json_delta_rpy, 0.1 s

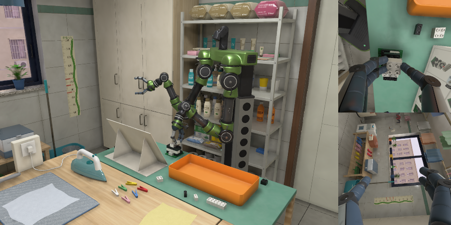R 608 -355 405, 97 -25 0, 0 0 100, 106, tips 0 -63 146, 12 61 147, -12 61 147. L 412 172 116, -1 0 -100, 82 57 0, 25, tips 0 20 144, 12 -22 146, -12 -22 146. Base. Camera 889 1830 840, -23 -93 -29, -97 25 0

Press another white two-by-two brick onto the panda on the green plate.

{"left": {"grip": 0.08}}
